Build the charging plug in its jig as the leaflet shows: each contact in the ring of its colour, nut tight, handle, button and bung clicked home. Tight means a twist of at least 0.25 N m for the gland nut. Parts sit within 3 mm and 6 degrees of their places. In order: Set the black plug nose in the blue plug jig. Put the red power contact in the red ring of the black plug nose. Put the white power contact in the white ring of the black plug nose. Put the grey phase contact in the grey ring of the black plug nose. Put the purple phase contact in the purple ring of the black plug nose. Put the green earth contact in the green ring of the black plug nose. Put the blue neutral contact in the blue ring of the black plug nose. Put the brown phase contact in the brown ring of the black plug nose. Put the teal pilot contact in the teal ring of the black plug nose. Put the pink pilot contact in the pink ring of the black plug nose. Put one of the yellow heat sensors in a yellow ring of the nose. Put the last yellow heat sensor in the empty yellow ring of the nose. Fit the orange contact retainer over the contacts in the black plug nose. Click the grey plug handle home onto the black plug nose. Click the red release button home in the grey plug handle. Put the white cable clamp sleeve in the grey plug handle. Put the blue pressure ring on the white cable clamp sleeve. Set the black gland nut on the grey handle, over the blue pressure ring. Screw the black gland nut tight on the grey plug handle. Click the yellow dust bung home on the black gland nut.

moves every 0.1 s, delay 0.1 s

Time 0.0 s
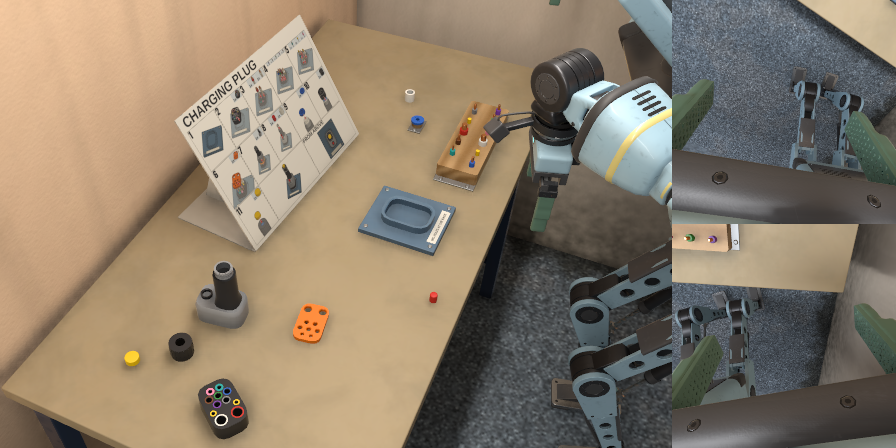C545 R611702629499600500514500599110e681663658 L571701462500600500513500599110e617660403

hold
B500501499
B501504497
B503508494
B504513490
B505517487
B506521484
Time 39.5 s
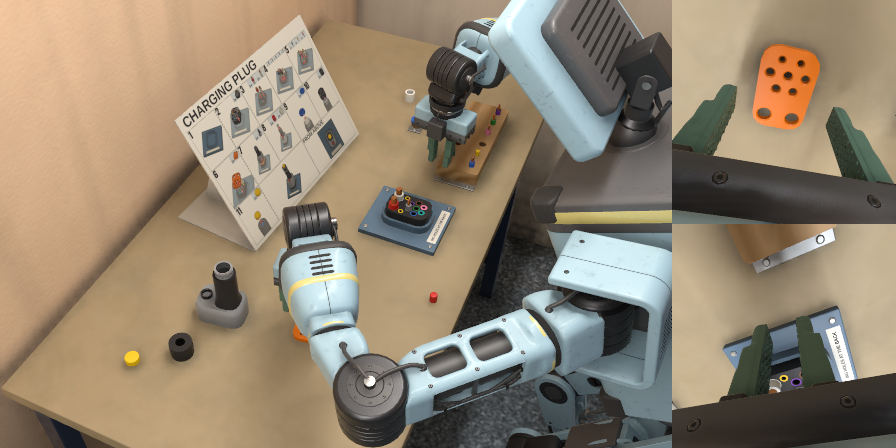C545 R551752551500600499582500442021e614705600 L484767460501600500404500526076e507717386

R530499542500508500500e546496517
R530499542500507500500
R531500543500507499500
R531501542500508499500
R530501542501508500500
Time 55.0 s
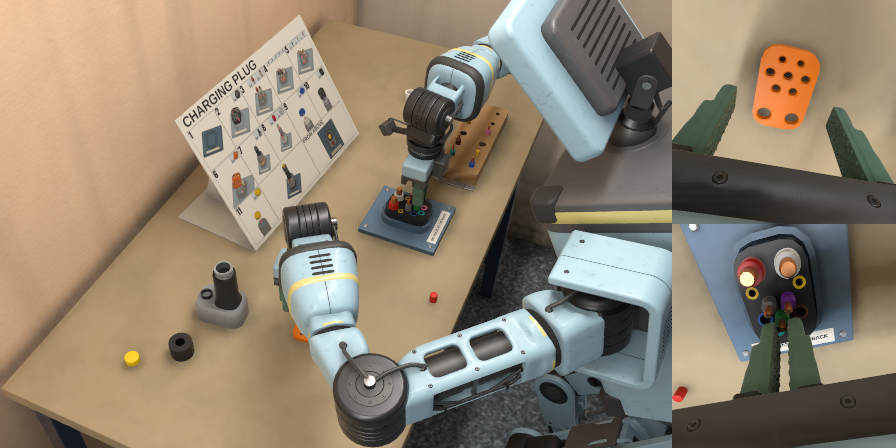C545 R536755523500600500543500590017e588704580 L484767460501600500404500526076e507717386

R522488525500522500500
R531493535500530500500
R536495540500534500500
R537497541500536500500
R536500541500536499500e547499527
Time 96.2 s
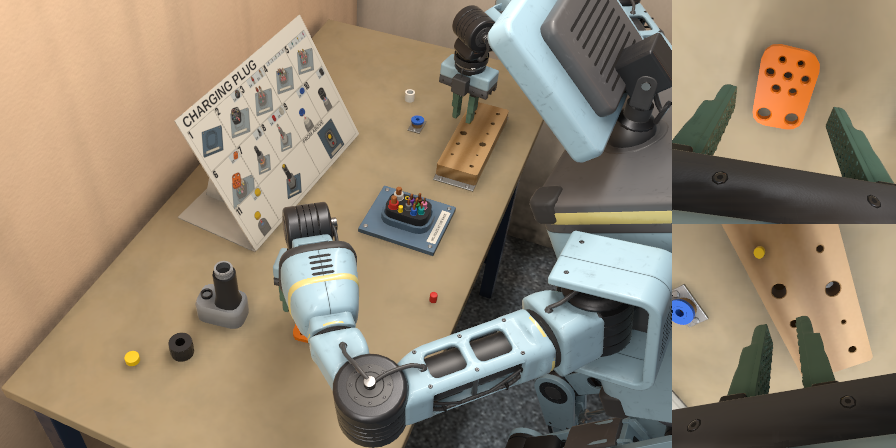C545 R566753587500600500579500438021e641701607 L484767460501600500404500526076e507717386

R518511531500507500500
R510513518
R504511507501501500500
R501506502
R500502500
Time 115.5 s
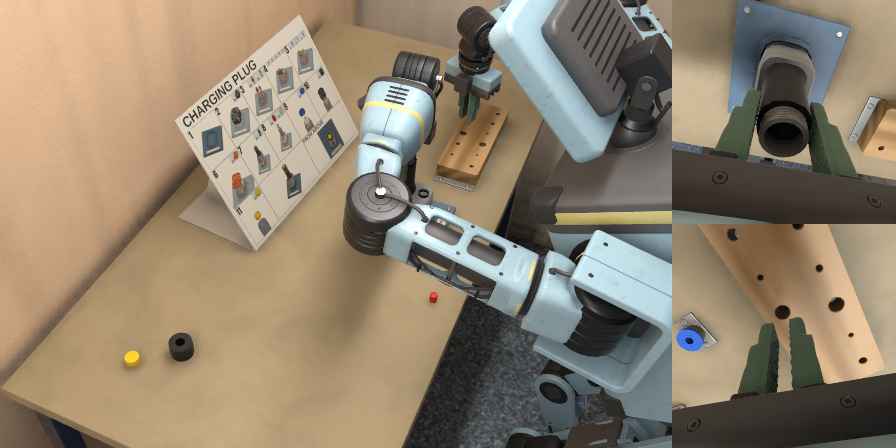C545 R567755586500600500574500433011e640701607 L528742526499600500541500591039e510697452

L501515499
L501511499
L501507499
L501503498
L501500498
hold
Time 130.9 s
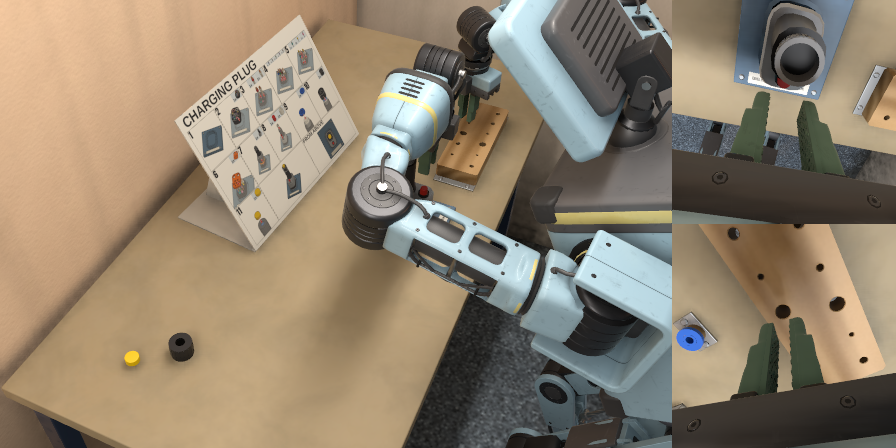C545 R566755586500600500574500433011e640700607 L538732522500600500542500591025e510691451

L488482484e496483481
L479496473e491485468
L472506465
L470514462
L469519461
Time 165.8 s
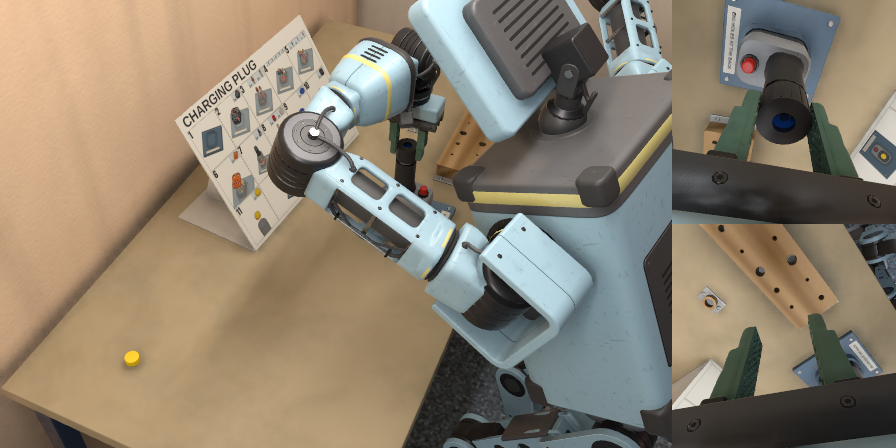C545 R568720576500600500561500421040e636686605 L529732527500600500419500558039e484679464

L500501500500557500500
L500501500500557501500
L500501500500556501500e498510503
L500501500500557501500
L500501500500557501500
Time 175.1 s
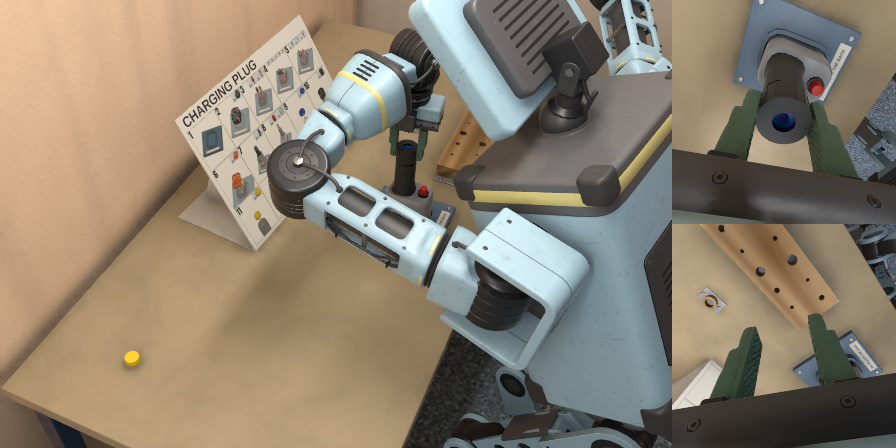C545 R568720576500600500561500421040e636686605 L529732527500600500595500468039e481695468

L500499500500500500500
L500499500500500500510
L500499500500500500509
hold
hold
L500501500500499500500
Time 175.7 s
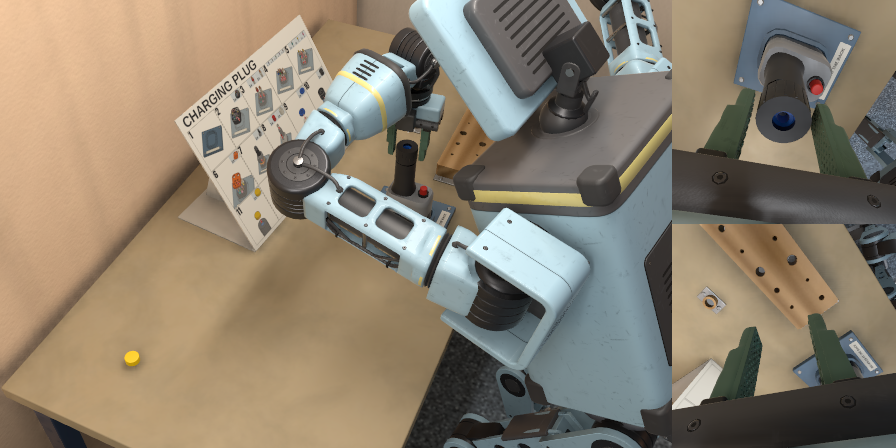C545 R568720576500600500561500421040e636686605 L528732527500600500595500468048e482695468

L501501500500490500500e500489497
L500500500500477500500e501478493
L500499500500464500500
L500499500501454500500
L500499500501450500500e501490497
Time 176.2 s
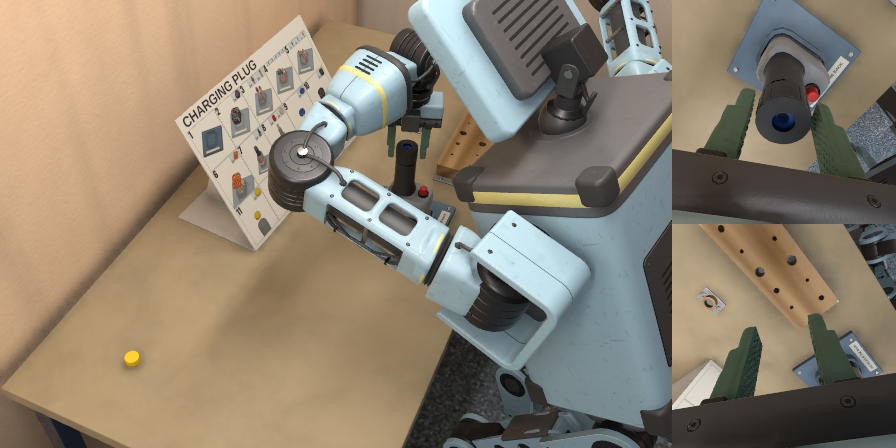C545 R568720576500600500561500421040e636687605 L529732527500600500600500508048e482688466

L500500500500449500500
L500500500500449500500e502488497
L500501500500449500500
L500499500501449500500
L500499500501449500500e503488497
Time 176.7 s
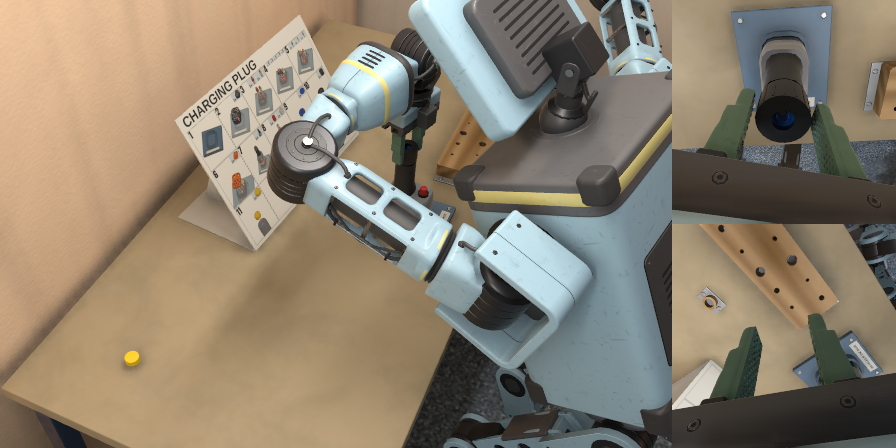C545 R568720576500600500561500421040e636686605 L529732527500600500550500586048e483682465

L500500499500449500500
L500500500500449500500
L500500500501449500500
L500500500501449500500
L500499500500449500500
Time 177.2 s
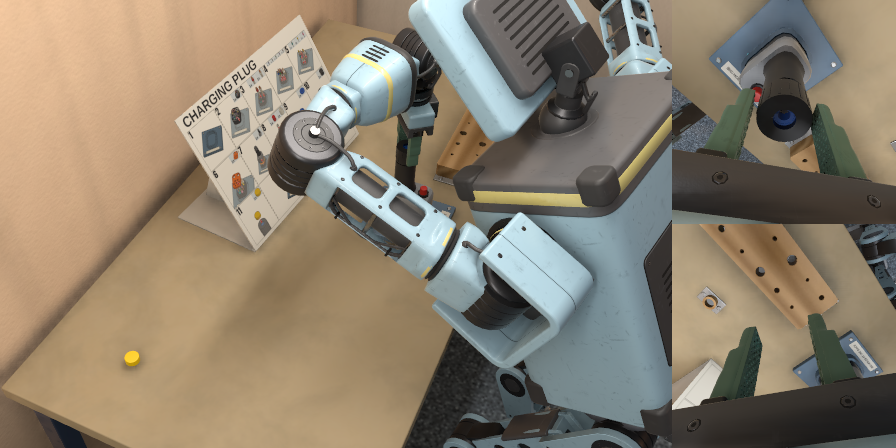C545 R568720576500600500561500421040e636686605 L529732527500600500458500591048e484676463

L500499500500450500500
L500500500501456500500
L500500500501465500460
L500500500500479500460
L501500500500492500460
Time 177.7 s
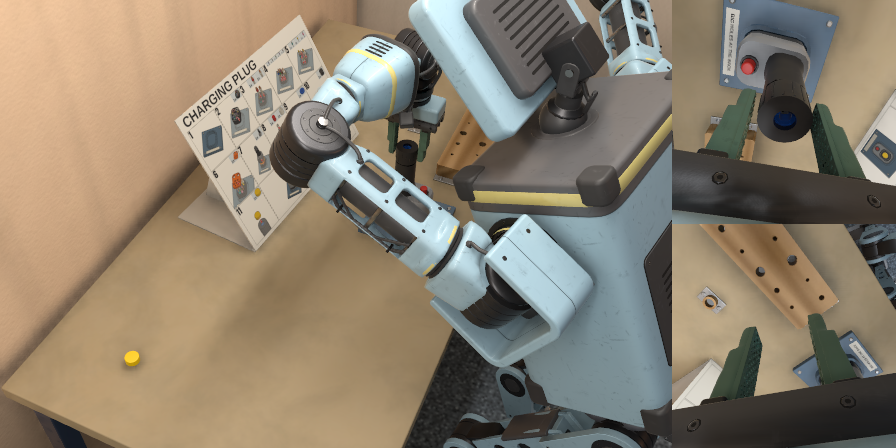C545 R568720576500600500561500421040e636686605 L528732527500600500406500534039e486672463

hold
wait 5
L500501500
hold
hold
L500501501500513500500
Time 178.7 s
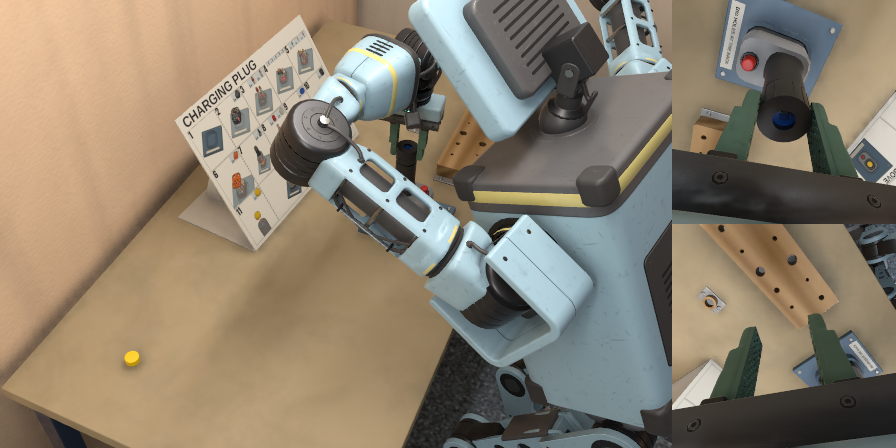C545 R568720576500600500561500421040e636686605 L529732527500600500405500531039e486672462

L500500501500527500500
L500500500500539500500e497508502
L500500500500546500500
L500500500499549500500
L500500500499551500500e497512504
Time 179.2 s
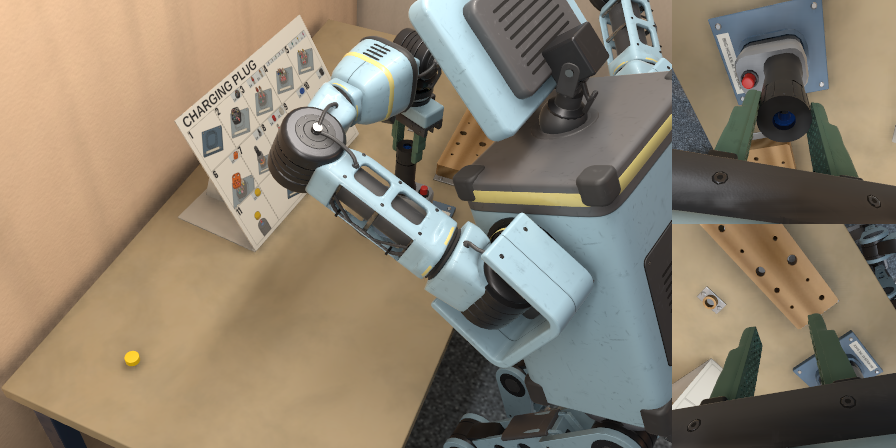C545 R568720576500600500561500421040e636686605 L529732527500600500449500586039e484677464

L500500500499551500500
L500500500499551500500
L500500500499551500500e498510503
L500500499499551500500
L500500499500550500500
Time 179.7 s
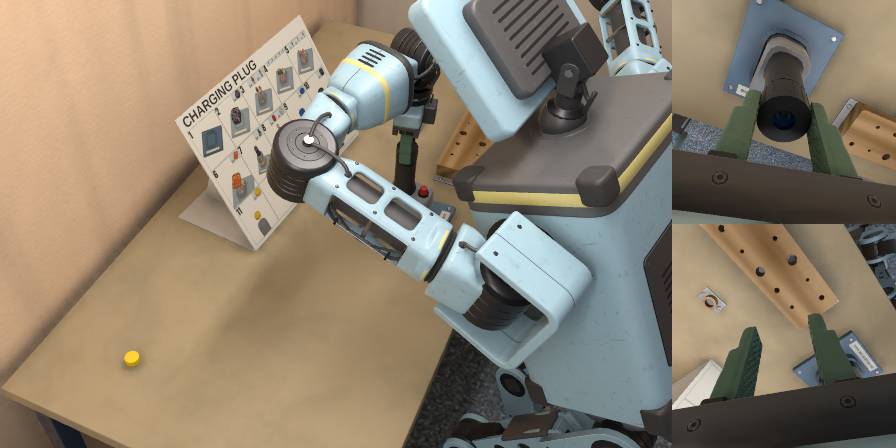C545 R568720576500600500561500421040e636686605 L529732527500600500541500591039e483684465

L500500499499549501500
L500500500499543501500e500507504
L500500500499533501500
L500500500500520501500
L500500500500509500500
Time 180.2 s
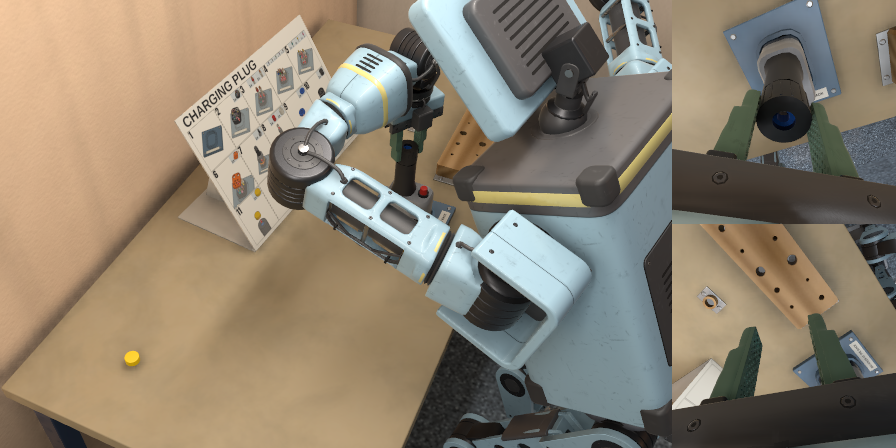C545 R568720576500600500561500421040e636686605 L528732527500600500588500548039e482688466

hold
L501500499
L501500499500502500513
hold
hold
hold
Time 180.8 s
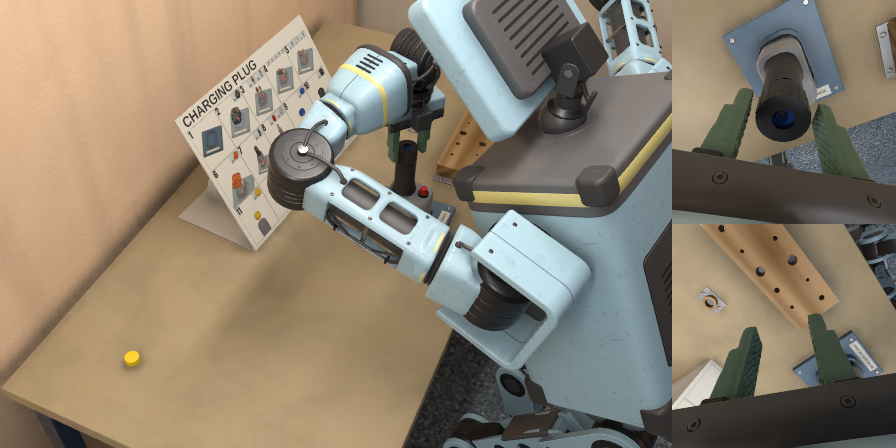C545 R568720576500600500561500421040e636686605 L529732527500600500589500545052e482688466

L500499500
L500491500
L499482500500500500495
L494481496500499500500
L487485490500496500500
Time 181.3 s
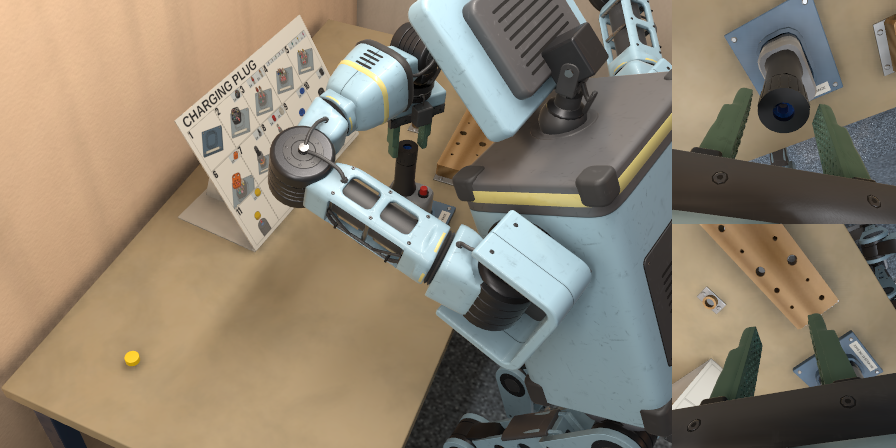C545 R568720576500600500561500421040e636686605 L528727526500600500589500545047e482685465

L475493482500493500500e488496474
L465501475500490500500e483501463
L460506470500489500500e482507458
L459508469499488500500e483511456
L458509470499488500500e486510455
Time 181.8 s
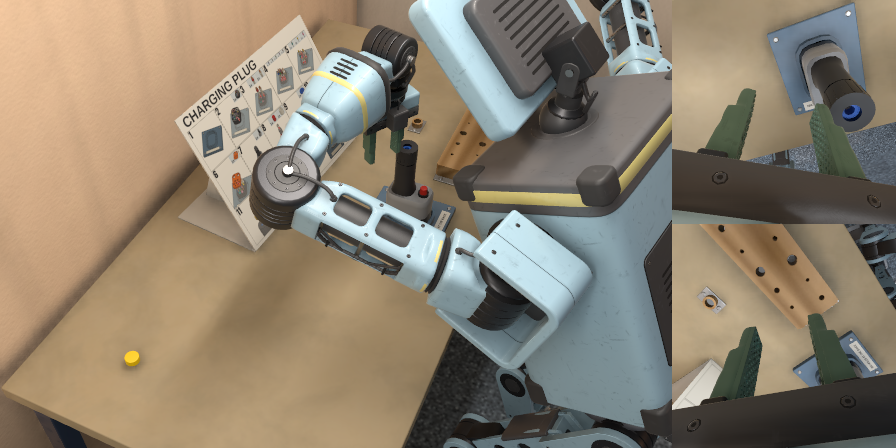C545 R568720576500600500561500421040e636686605 L512726514500600500581500559047e474687446

L458510470500488500500
L458511469500488500500
L458512469500488500500
L458512470500488500500
L459512470500488500500
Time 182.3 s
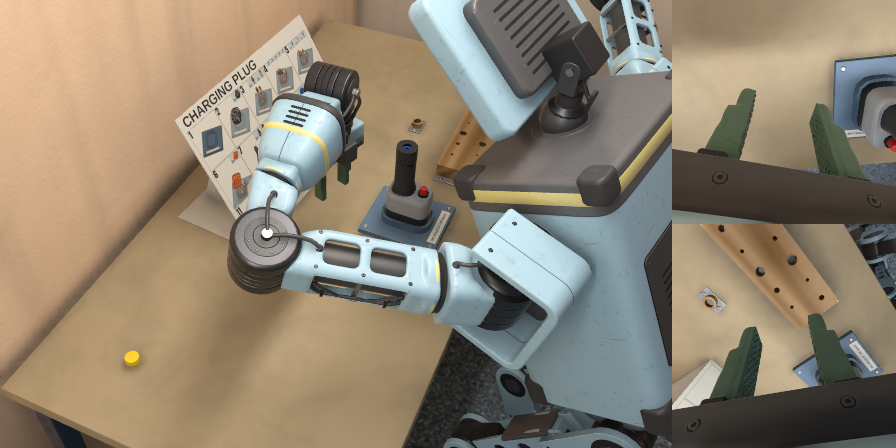C545 R568720576500600500561500421040e636686605 L489732497500600500565499576047e470694422

L459512470500488501500e504507464
L458512470499488501500
L458512470500489500500
L459513470500489500500
L459514470500488500500
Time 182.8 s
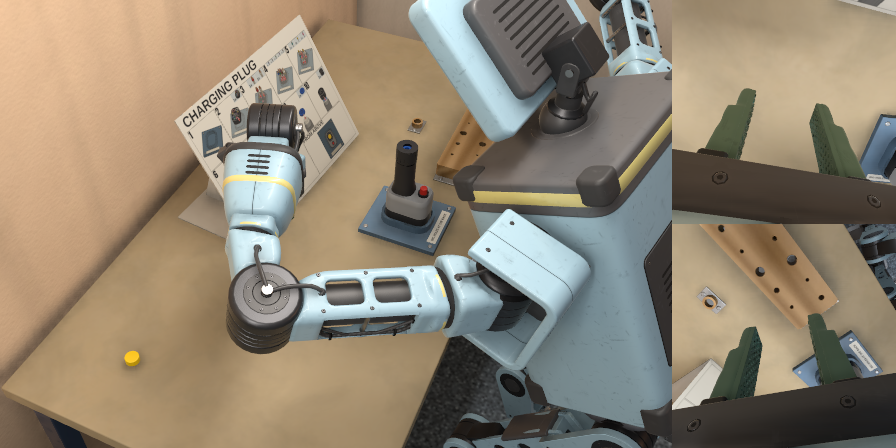C545 R568720576500600500561500421040e636686605 L466739481500600500547500588047e472699404

L459514470500488500500
L459514470500488501500
L459514471500488501500e506503483
L459515471500488500500
L459515470500489500500
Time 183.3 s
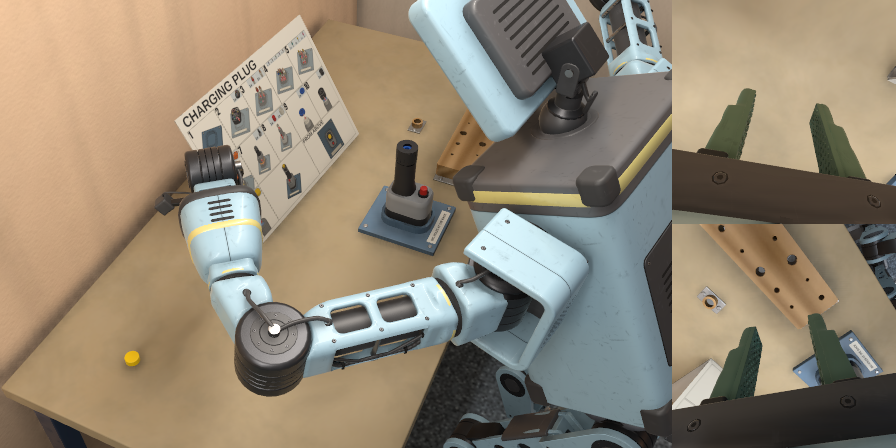C545 R568720576500600500561500421040e636686605 L444747464500600500526500597047e475703394

L459516471500489501500
L459516471500488501500
L460516471500488500500
L460518471500489500500
L463519474500490501500
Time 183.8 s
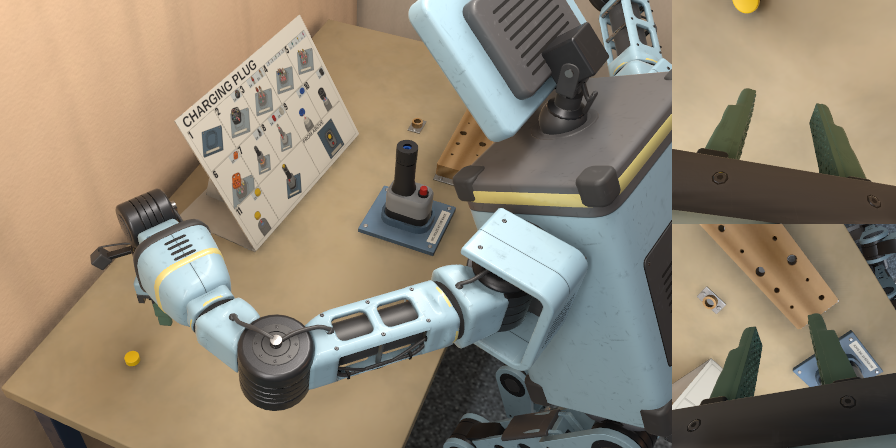C545 R568720576500600500561500421040e636686605 L421756448501600500504500600047e476706394

L467519477500491501500
L477518484500494501500
L488516493500497501500
L496509499
hold
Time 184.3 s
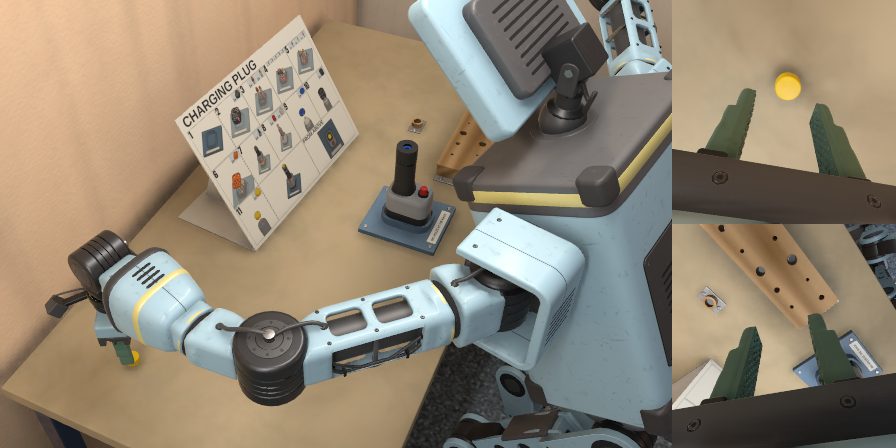C545 R568720576500600500561500421040e636686605 L409765438500600500492500600047e474709397

hold
L500500500
L500502500
L499510502
L499518503500499499500e498503505
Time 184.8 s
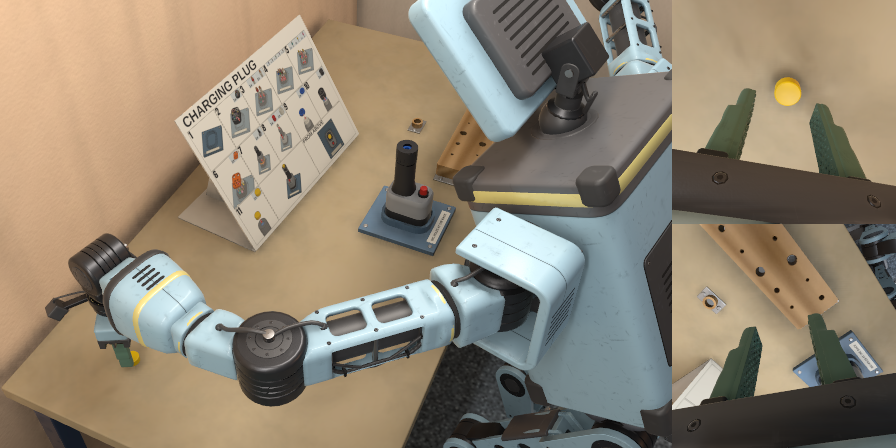C545 R568720576500600500561500421040e636686605 L409767439499600500492500600047e474710397

L499520503e499503505
L499515501500500500500
L500509500
hold
hold
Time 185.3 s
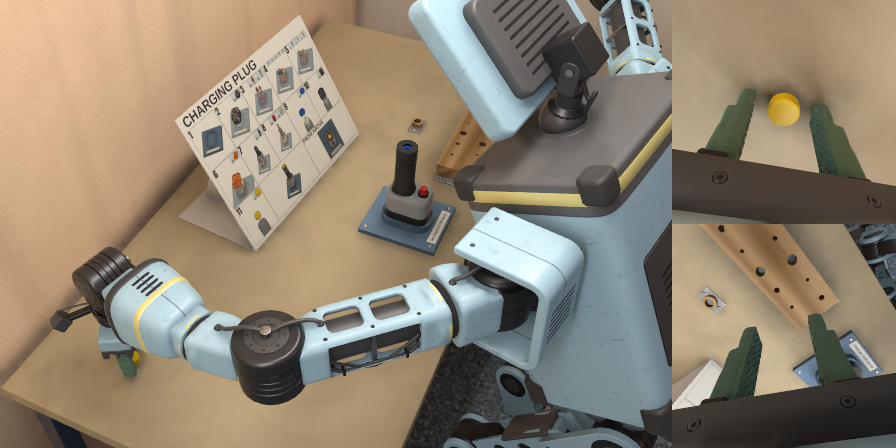C545 R568720576500600500561500421040e636686605 L408774439500600500492500600047e474711399

L500500500500500500460
L500500500500500500460
L500500500500500500460
L500500500500500500469
hold
hold
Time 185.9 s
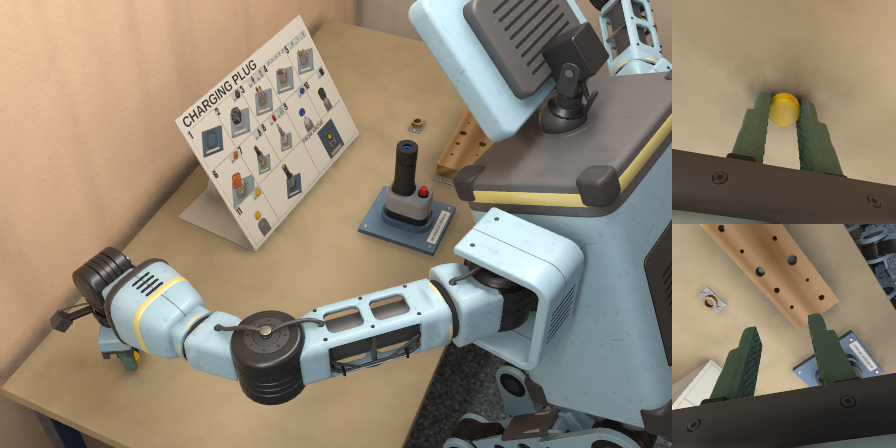C545 R568720576500600500561500421040e636686605 L408774439500600500492500600023e474711399

L501498501
L503492502
L508485505
L519481514
L531479522
L538479527
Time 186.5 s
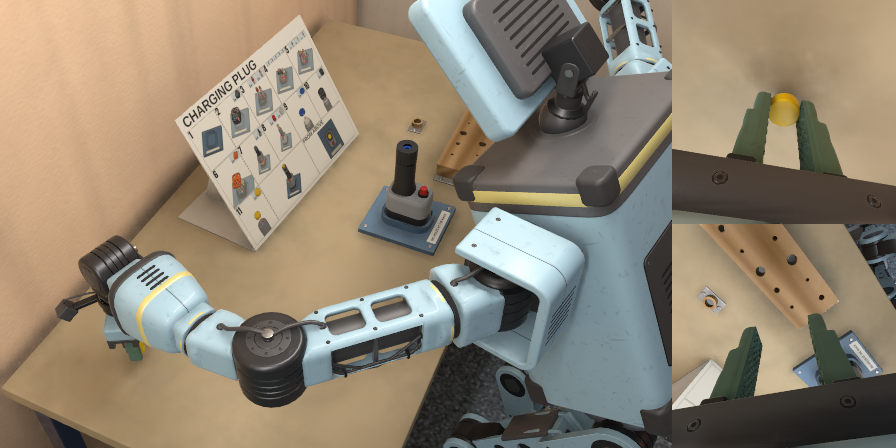C545 R568720576500600500561500421040e636686605 L414767444500600500492500600023e475709395

L541479529
L542480531
L542480531
L542480531e497491507
L543481531
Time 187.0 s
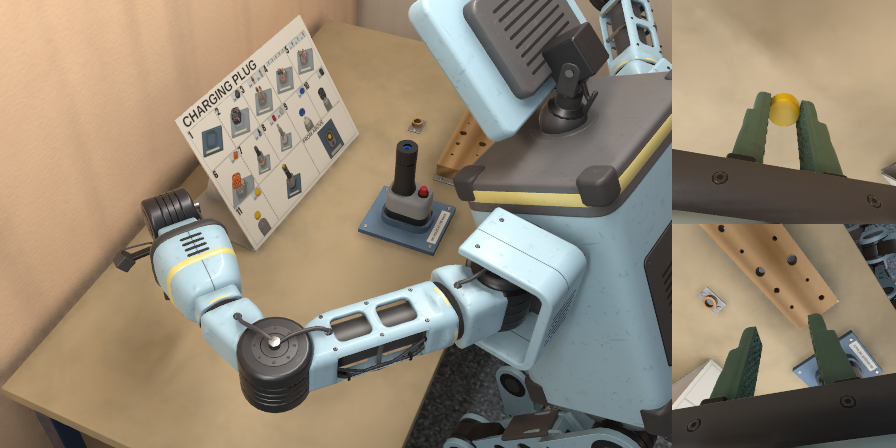C545 R568720576500600500561500421040e636686605 L437756460499600500492500600023e475705394

L543481531
L543481531
L542481531
L542482531499500499500e493489524
L543481532e493488529
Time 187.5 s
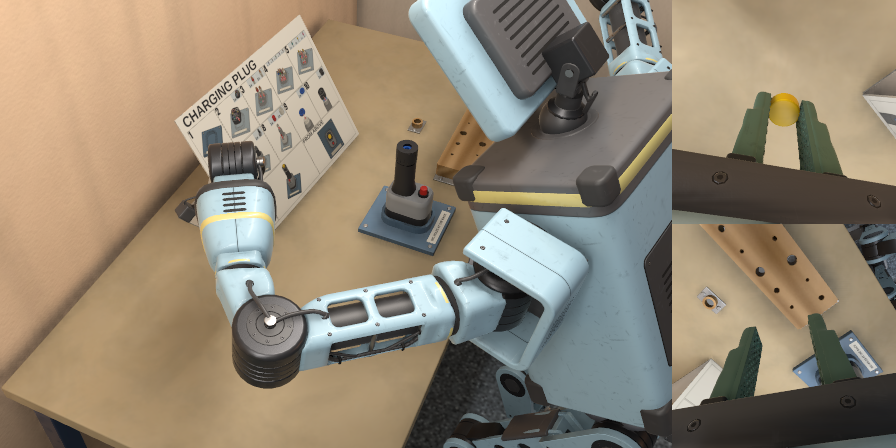C545 R568720576500600500561500421040e636686605 L460745477500600500492500600023e472701403

L543481531e494487530
L542482531
L542483531
L543483531
L543482531
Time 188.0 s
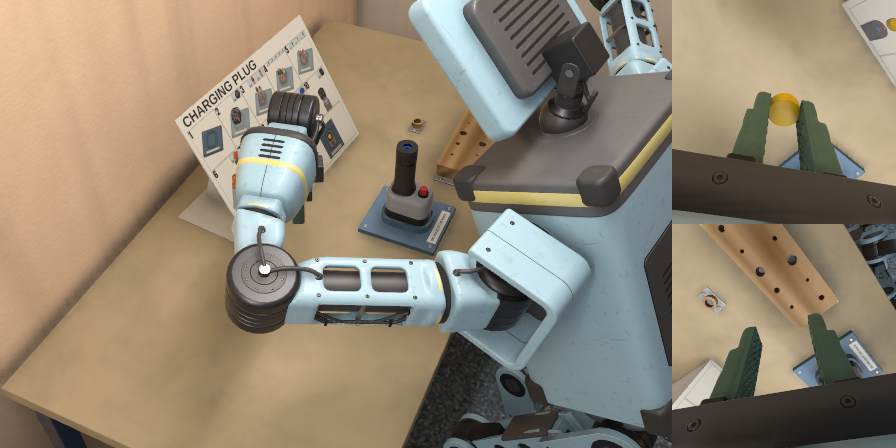C545 R568720576500600500561500421040e636686605 L483735494500600499492501600023e470694422

L543482531e504483542
L542482532e507481542
L542483532e511480544
L543484531
L543484531
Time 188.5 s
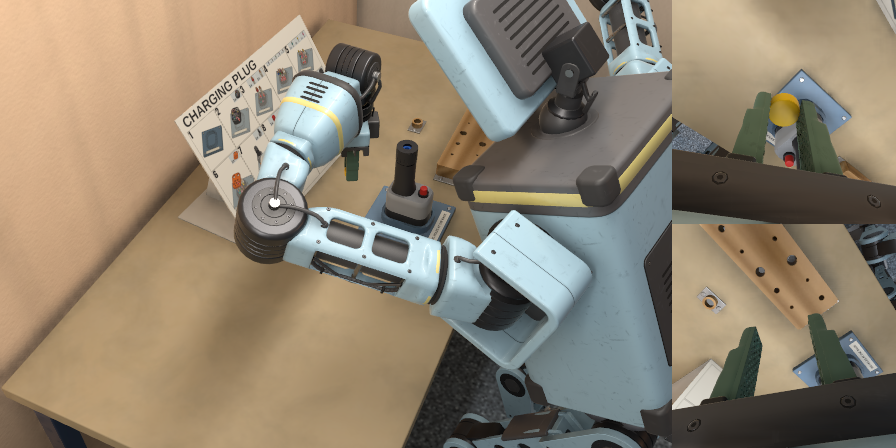C545 R568720576500600500561500421040e636686605 L507726512500600499492501600023e475685446

L542484531
L539487529
L534492525
L521503515
L508511506
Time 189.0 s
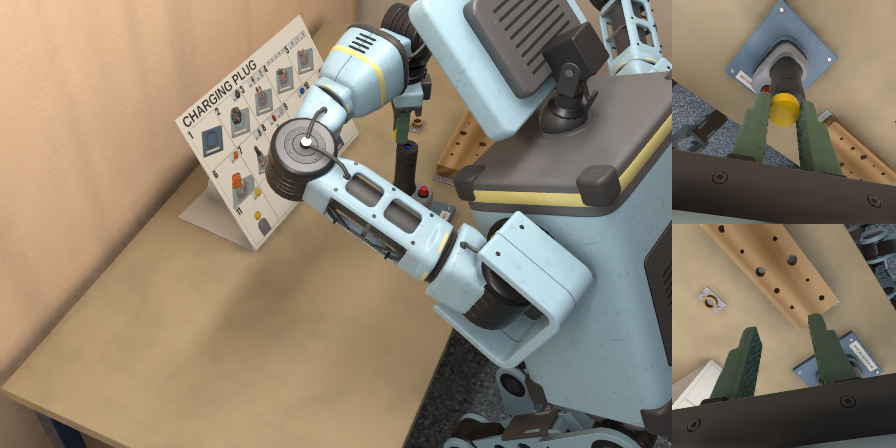C545 R568720576500600500561500421040e636686605 L527719527500600499492501600023e484679465

L500510501
hold
L500500500500500501500
hold
L500501499
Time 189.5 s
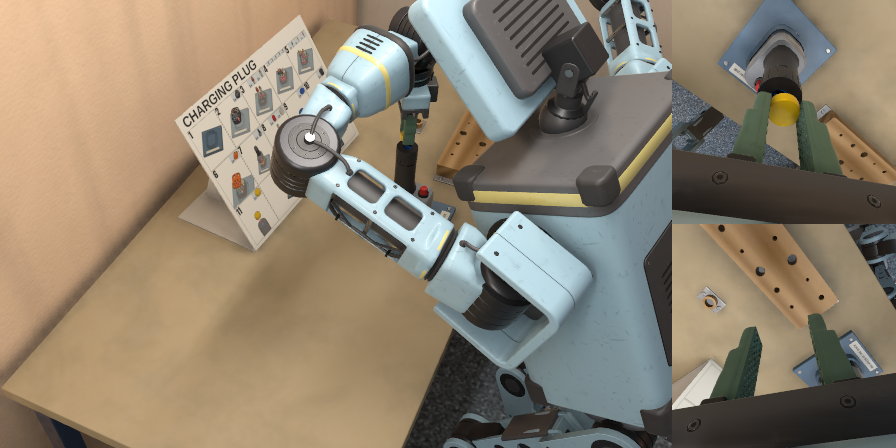C545 R568720576500600500561500421040e636686605 L528722528500600500492500600023e484680466

L500505498
L501508497
L501509498
L500509500
L500506500
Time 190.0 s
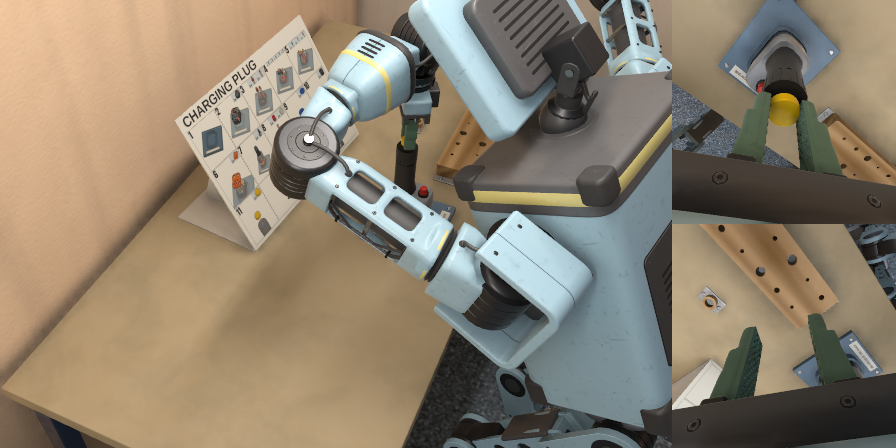C545 R568720576500600500561500421040e636686605 L528726527500600500492500600023e483682466

hold
hold
L500506500e500499499
L500510500
L500514500
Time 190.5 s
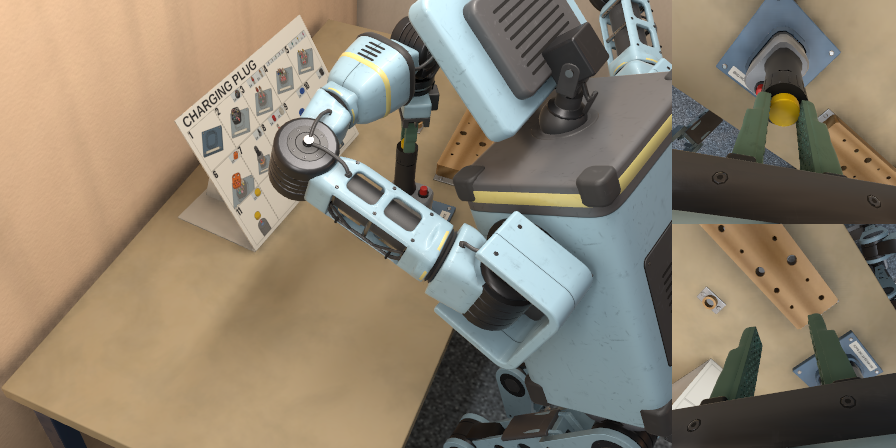C545 R568720576500600500561500421040e636686605 L528726527500600501492499600023e483682465

L500517500
hold
hold
L500509500
L501503499
L501499499
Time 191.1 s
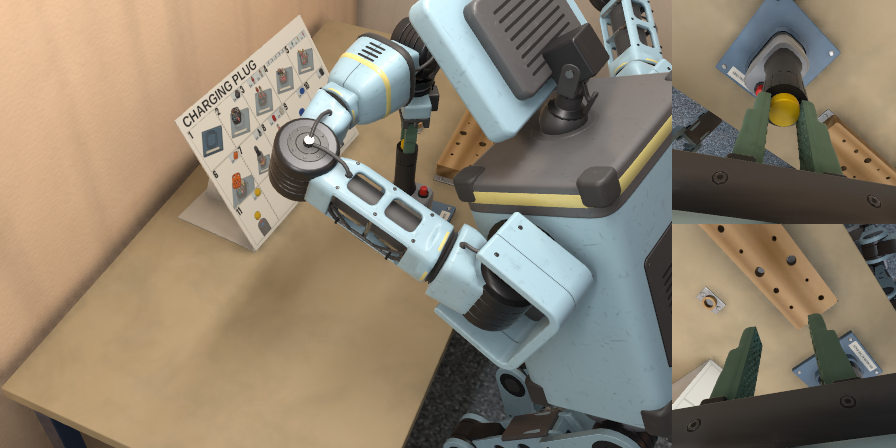C545 R568720576500600500561500421040e636686605 L528727527500600500491500600023e483682465

L501496499
hold
hold
hold
L500500500
L500502500500500500513
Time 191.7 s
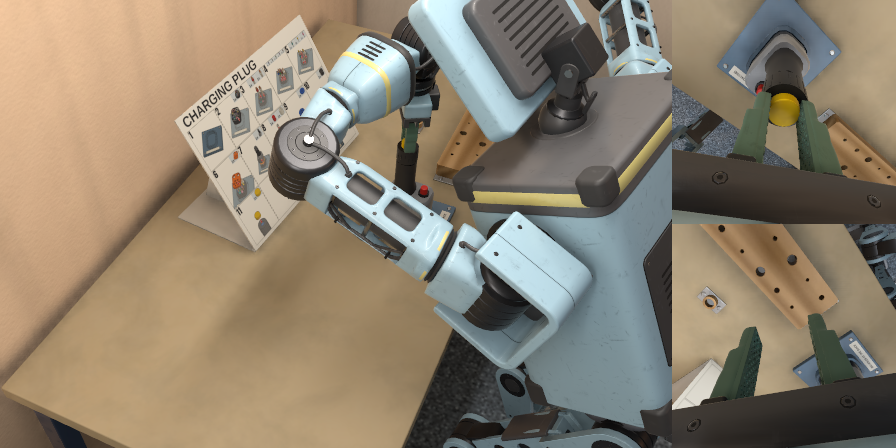C545 R568720576500600500561500421040e636686605 L529726527500600500492500600023e483682465

hold
hold
hold
L500499500499500500534
L500492500
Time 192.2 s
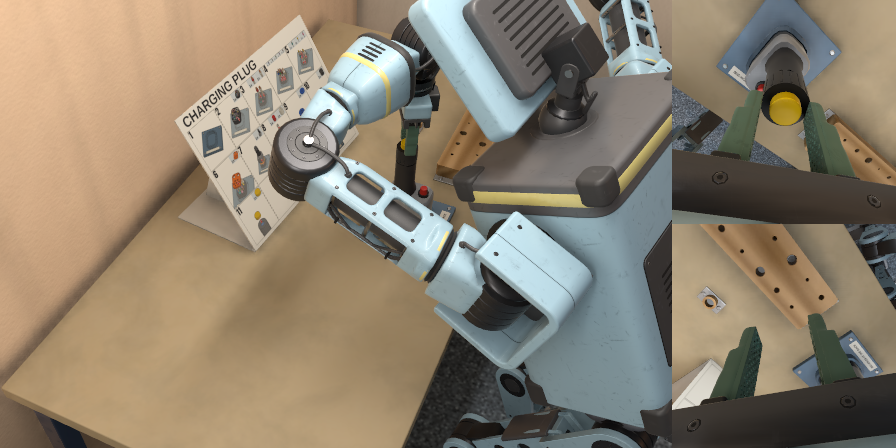C545 R568720576500600500561500421040e636686605 L529727527500600500492500600043e483682465

L500482500
L500472500
L501466500
L501470500e507482498
L500478500e507481496
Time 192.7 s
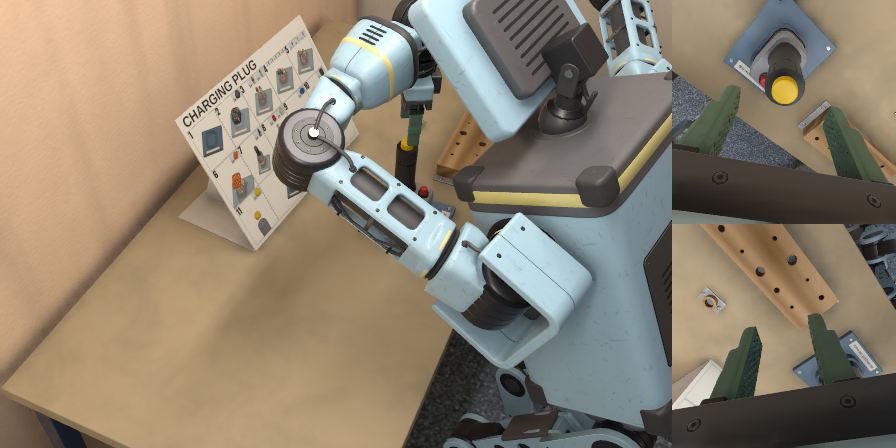C545 R568720576500600500561500421040e636686605 L529714527500600500492500600070e486675465

L500488500
hold
hold
hold
hold
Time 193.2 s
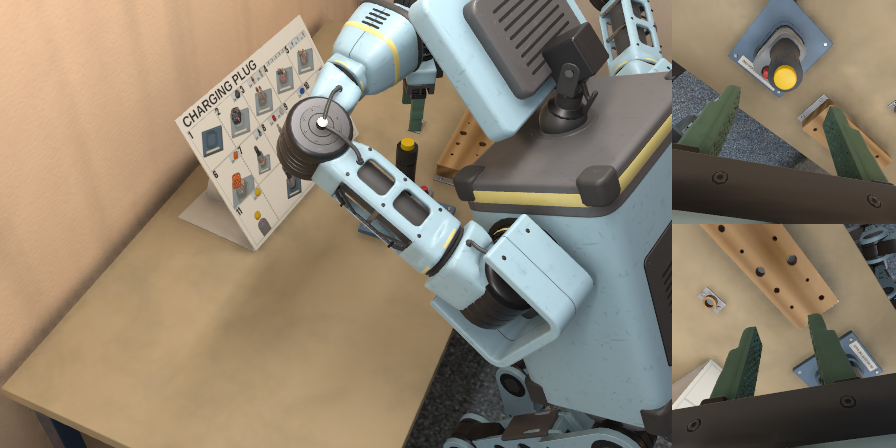C545 R568720576500600500561500421040e636686605 L529709527500600500492500600070e487672464

hold
hold
hold
hold
hold
